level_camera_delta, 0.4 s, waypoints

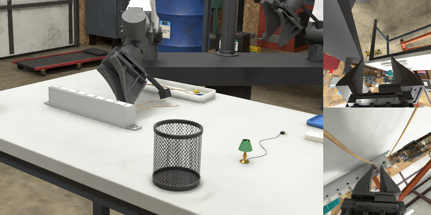R -67 357 1163, -24 46 -85, 66 -57 -49, 20. L 359 279 1645, -61 78 -11, 33 13 -93, 75. Camera 389, 1 30 96, 100 -3 0

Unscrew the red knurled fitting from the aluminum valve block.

R500500498478500473500 L500500500
